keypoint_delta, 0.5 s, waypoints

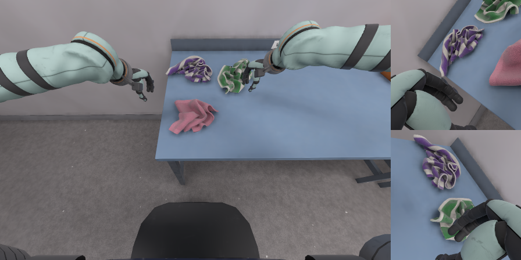R 196 325 397, 0 100 -1, -25 1 97, 29, tips 12 18 105, 17 60 106, 3 60 105. L -168 325 350, 0 100 1, -25 1 -97, 32, tips 13 -16 104, 18 -62 105, 3 -61 105. Base. Head 0 46. Camera 1274, 0 85 52, 100 0 0

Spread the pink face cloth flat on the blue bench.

R434536503510501510490500492t500500500i500500500m500499500 L596533458503500510497501484t499497500i500502501m500502501
